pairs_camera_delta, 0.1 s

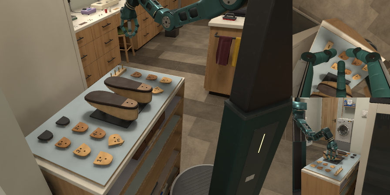R -93 -368 1331, 4 83 56, 91 21 -37, 24, tips 0 -20 152, 18 10 152, -18 10 152. Base. Camera 664, -5 -82 -57

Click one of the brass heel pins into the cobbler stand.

position x=-12 y=+36 z=+7 rotation rx=-0.1 ry=-1.4 rz=-1.0 grip=-1 thumb thumb_x=+0 thumb_y=+0 thumb_z=-1 index index_x=+0 index_y=+0 index_z=+0 middle middle_x=+0 middle_y=+0 middle_z=+0 | base forward=+0 left=+0 turn_left=+0.0
